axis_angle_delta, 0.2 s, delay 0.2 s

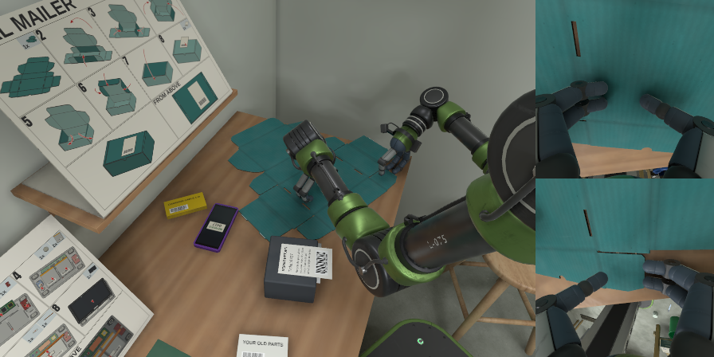R 486 -179 11, 1 37 -93, 7 -93 -37, 43, tips 0 -30 129, 12 30 131, -12 30 130. L 553 39 2, 0 3 -100, 6 -100 -3, 39, tips 0 27 127, 12 -29 131, -12 -29 131. Camera 62 541 740, 59 -41 -70, -58 -82 -1

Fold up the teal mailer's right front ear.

right position: 0.0 0.9 2.2; rotation: 0.99 0.04 0.16 0.6; gripper: 4.2; thumb: 0.0 0.0 0.0; index: 0.0 -0.2 0.0; middle: 0.0 -0.1 0.1
left position: 0.0 0.2 -0.9; rotation: 0.91 0.34 0.23 1.0; gripper: 4.8; thumb: 0.0 0.9 0.6; index: 0.0 0.0 0.0; middle: 0.0 0.0 0.0
